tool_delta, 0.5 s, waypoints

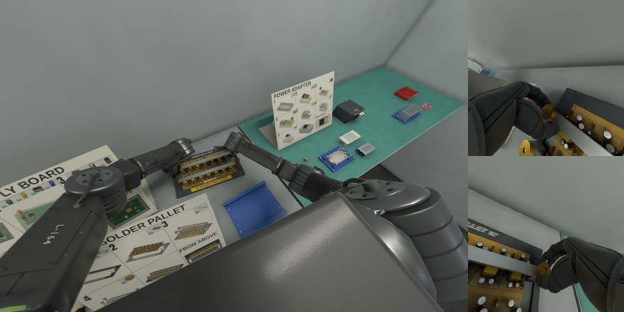R -9 653 483, -1 100 -1, 1 1 100, 20, tips 12 24 104, 20 56 105, 5 56 105, -8 34 49, -18 34 43. L -289 654 372, 1 100 0, 100 -1 -4, 34, tips 13 -16 105, 19 -62 105, 5 -63 105, -8 -34 52, -18 -33 48. Base. Camera 1498, 0 83 56, 100 0 0

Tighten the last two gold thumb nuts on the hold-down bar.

R500503500498499531485t503511497i499496500m500495499r500502498l500501499 L500499498501500494501t500500500i500500500m500500500r500500504l501500502 B500500500
